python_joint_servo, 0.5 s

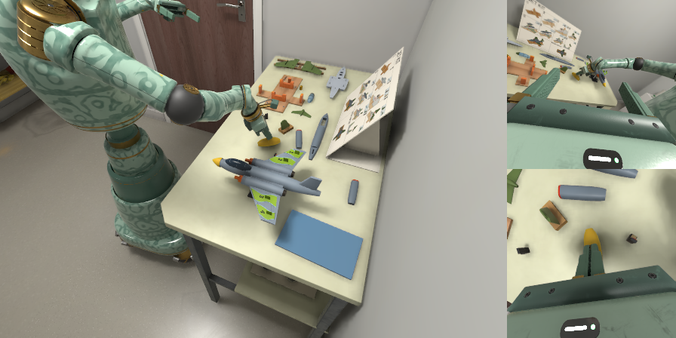R joints 64 29 -97 77 55 -60 -93, 555 -171 832, 46 1 -89, 0 -100 -1, 2. L joints -30 37 28 136 -82 61 -57, 325 240 1128, 54 -84 -12, -77 -54 35, 110. Torso joints 418. Base. Camera 337 -935 1540, 13 65 -75, 98 -22 -2
right.servo_j([1.113, 0.501, -1.691, 1.341, 0.957, -1.047, -1.626])
right.gripper.move(0.002)
left.servo_j([-0.518, 0.652, 0.494, 2.368, -1.438, 1.072, -1.003])
left.gripper.move(0.110)
torso.move(0.418)
base.move(0.000, 0.000, 0.000)

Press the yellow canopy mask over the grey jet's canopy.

right.servo_j([1.196, 0.799, -1.672, 1.818, 1.060, -1.417, -1.192])
right.gripper.move(0.000)
left.servo_j([-0.518, 0.653, 0.495, 2.370, -1.438, 1.072, -1.002])
